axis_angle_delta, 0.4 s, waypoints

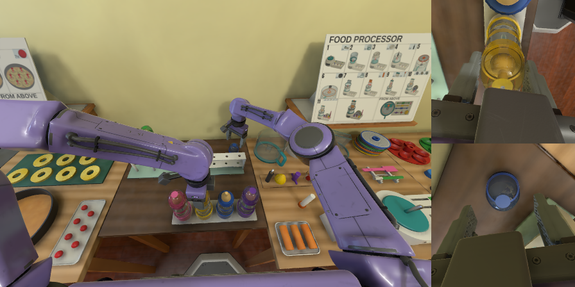R 659 -127 81, 0 0 -100, -70 -72 0, 78. L 328 39 169, 0 0 -100, -99 11 0, 55. Base. Camera 130 -3 640, 68 -2 -74, -4 -100 0

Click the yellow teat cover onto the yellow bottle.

right position: 0.0 0.1 -3.2
left position: 0.0 0.0 -0.8; rotation: 0.60 0.78 -0.16 0.1; gripper: 4.1
base: 0.0 0.0 0.0
